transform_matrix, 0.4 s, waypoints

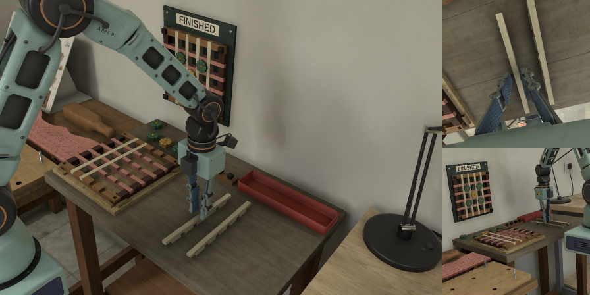R 442 -143 45, 0 0 -100, -3 -100 0, 23. Base. Camera -151 -636 725, 67 50 -55, 62 -78 5
matrix: 0.999 -0.033 -0.001 0.442 -0.033 -0.999 -0.003 -0.143 -0.001 0.003 -1.000 0.045; gripper: 0.023
base: 0.000 0.000 0.000

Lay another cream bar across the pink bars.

matrix: 0.999 -0.033 -0.001 0.442 -0.033 -0.999 -0.003 -0.143 -0.001 0.003 -1.000 0.026
